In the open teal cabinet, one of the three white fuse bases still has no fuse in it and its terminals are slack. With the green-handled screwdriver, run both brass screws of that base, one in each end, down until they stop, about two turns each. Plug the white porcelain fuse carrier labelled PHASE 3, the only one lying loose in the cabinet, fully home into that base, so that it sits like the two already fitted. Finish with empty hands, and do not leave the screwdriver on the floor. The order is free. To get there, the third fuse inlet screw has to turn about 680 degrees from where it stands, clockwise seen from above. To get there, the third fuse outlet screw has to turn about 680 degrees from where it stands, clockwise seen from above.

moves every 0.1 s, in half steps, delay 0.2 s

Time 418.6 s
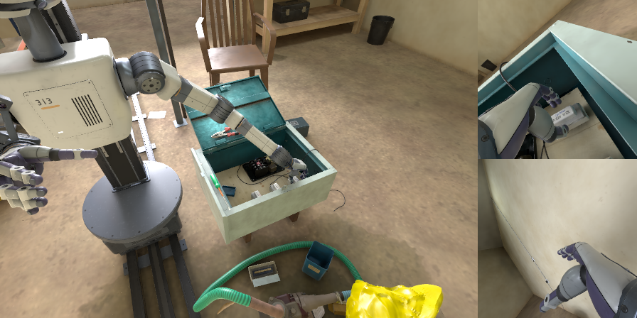C546 R432571314600499493493459409096t515488623i521606624m504606625r487607622l472604602e326537317 L568733443505600495410502457045t515483625i523423625m506423625r490459565l478461558e478645470

L478410495
L474406495
L472406495e493454548
L472408497
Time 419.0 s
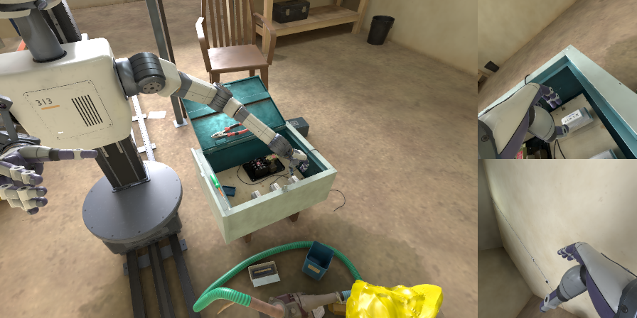C546 R433571314600499493493459409096t515488623i521606624m504606625r487607622l472604602e326537317 L564715442505600495410502457045t515483625i523423625m506423625r490459566l479461559e476638481

L470412495496498500500t500506500i500494500m500494500
L466422497490496496500t500518500i500483500m500482500
L462436499484492492500t500526499i500475500m500472500
L458450503478488487500t500523498i500480499m500477500
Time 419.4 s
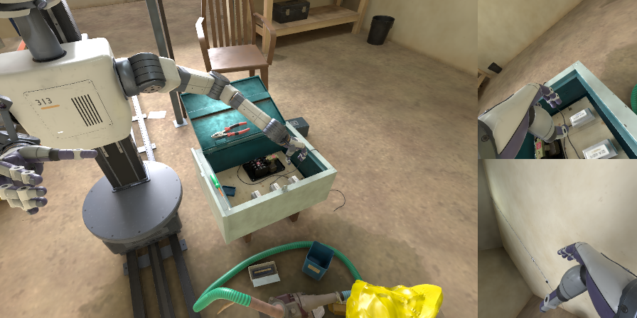C546 R432571314600499493493459409096t515488623i521606624m504606625r487607622l472604602e326537317 L558696441506600494410502457051t515486625i523420625m507420625r490459566l479461559e471631490

L456458503474486485500e433516528
L454462503472484485500i500496499
L456462503472484485500
L454464503472484485500
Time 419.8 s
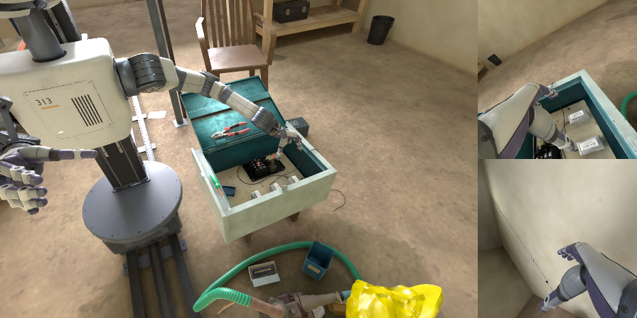C546 R433571314600499493493459409096t515488623i521606624m504606625r487607622l472604602e326537317 L550685441516596479414504449096t515511623i523400626m507394625r490459566l479461559e457635496

L454464501472484483500
L454464501472484483500
L458466501472486485500e422520498
L472478501482492489500e450508499
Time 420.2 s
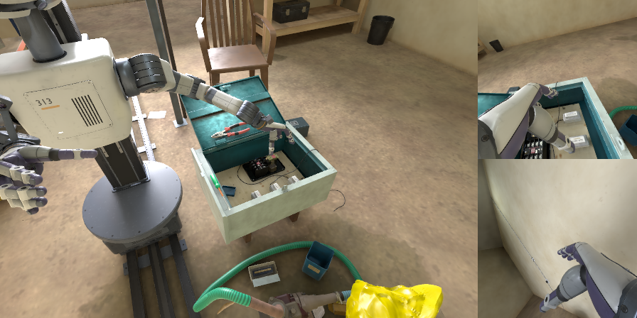C546 R432571314600499493493459409096t515488623i521606624m504606625r487607622l472604602e326537317 L541677440531588464421502438096t515512623i524396625m507394625r490459566l479461559e440641496

L490492500
hold
hold
hold
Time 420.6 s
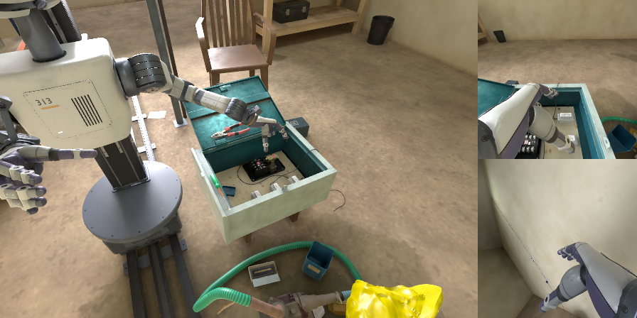C546 R432571314600499493493459409096t515488623i521606624m504606625r487607622l472604602e326537317 L536673440538582457425500434096t515512623i524396625m507394625r490459566l479461559e434642496

hold
hold
hold
hold
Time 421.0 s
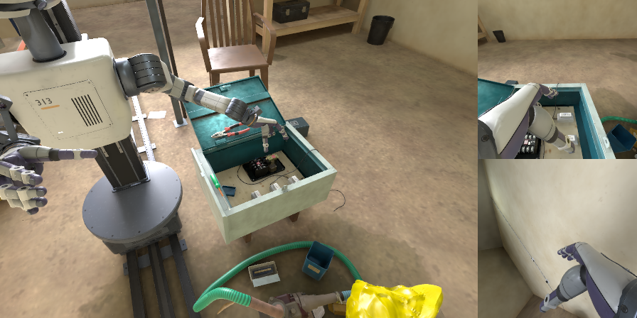C546 R433571314600499493493459409096t515488623i521606624m504606625r487607622l472604602e326537317 L536673440538582457424500434096t515512623i524396625m507394625r490459566l479461559e434642496

hold
hold
hold
hold
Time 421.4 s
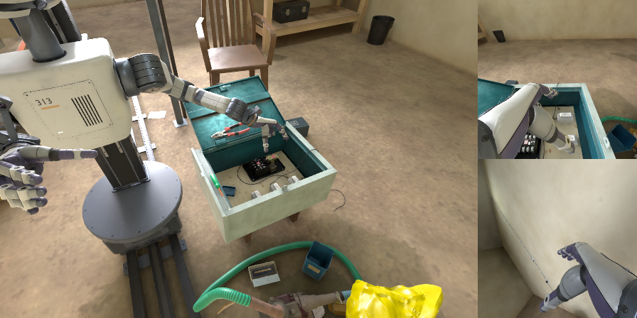C546 R433571314600499493493459409096t515488623i521606624m504606625r487607622l472604602e326537317 L536673440538582457424500434096t515512623i524396625m507394625r490459566l479461559e434642496

done
